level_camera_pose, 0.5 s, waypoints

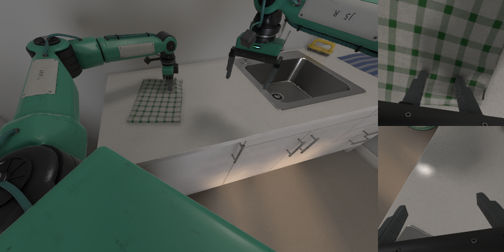R 185 265 412, 0 100 0, -87 0 50, 110. L -96 455 650, -1 100 1, 1 -1 100, 45. Camera 1384, 0 77 64, 100 0 0
R546566353500600500413500550110 L476614413499600501501499600045

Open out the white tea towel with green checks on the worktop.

L476615413500600501501499600042
